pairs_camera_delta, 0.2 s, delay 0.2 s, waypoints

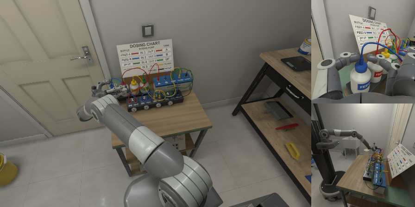R -306 -147 1063, 45 -75 49, 89 35 -29, 15, tips 0 -20 158, 30 124 158, 0 18 160, -30 121 160. Base. Head -28 50. Camera 1662, 0 -64 -77

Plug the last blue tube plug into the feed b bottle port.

position x=-14 y=+19 z=-35 rotation rx=-0.1 ry=+0.5 rz=+0.0 grip=+1 thumb thumb_x=+0 thumb_y=-1 thumb_z=+0 index index_x=+0 index_y=+1 index_z=-1 middle middle_x=+0 middle_y=+0 middle_z=+1 ring ring_x=+0 ring_y=+3 ring_z=-3 | base forward=+0 left=+0 turn_left=+0.0 | head pan=+0.3 tilt=+0.0
